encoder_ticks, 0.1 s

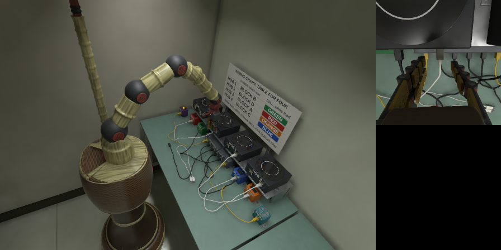R joints -16 37 18 82 0 37 6, 687 184 196, 8 2 -100, 18 -98 -1, 50. Torso joints 377. Base. Camera 124 -779 1164, 27 71 -65, 95 -30 7
1870,2473,2255,2986,2047,2468,2112,50,377,0,0,2048

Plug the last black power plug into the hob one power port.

1849,2422,2276,3046,2053,2448,2036,50,377,0,0,2048
